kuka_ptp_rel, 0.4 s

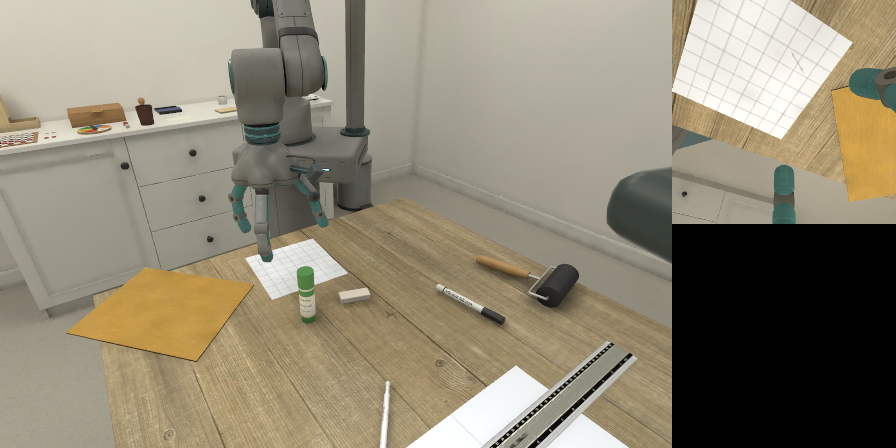R joints -24 5 21 111 0 43 73, 460 116 88, 0 0 -100, 66 -75 1, 144, tips 0 -106 179, 60 35 179, -60 35 179. Camera 1063 375 449, -86 -19 -47, -21 98 -2

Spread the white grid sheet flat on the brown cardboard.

PTP_REL {A1 0.00, A2 4.25, A3 2.78, A4 -1.19, A5 -0.06, A6 -5.85, A7 0.09}
GRIP(144.4)
